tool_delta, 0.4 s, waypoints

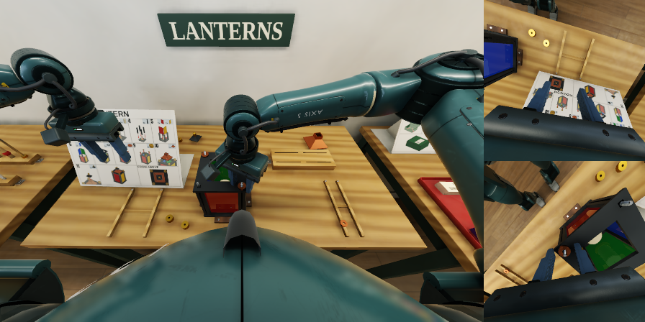R -1 369 242, 0 100 0, -86 0 50, 38. L -340 314 293, -1 100 -2, -100 -1 -1, 52. Base. Head 0 49. Camera 564, 0 75 66, 100 0 0

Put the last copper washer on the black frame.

R490479458500500500503 L500500500 B500500500
